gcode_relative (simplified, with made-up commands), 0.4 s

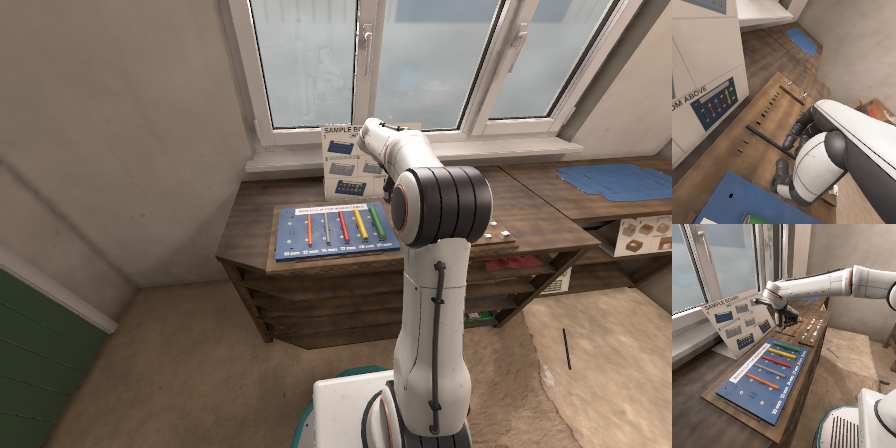R 665 -172 76, -1 0 -100, 0 -100 0, 6, tips 25 46 155, 25 87 156, 9 61 105, -14 57 93, -31 55 84. Base. Head -7 42. Camera 25 146 578, 74 -9 -67, -12 -99 0

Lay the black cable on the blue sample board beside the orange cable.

G91 G1 X9.6 Y-42.1 Z-28.8 A0.0 B0.0 C0.0 S6.7
